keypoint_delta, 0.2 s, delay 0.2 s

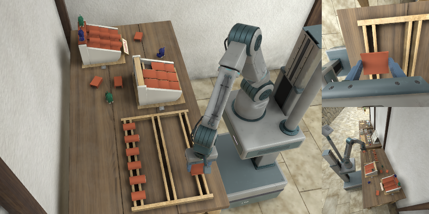R 153 1092 561, -1 100 0, -98 -1 -18, 65. Base. Camera 1169, 0 79 62, 100 -1 0

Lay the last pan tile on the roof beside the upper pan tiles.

R475472592477502496499495500 B500500500
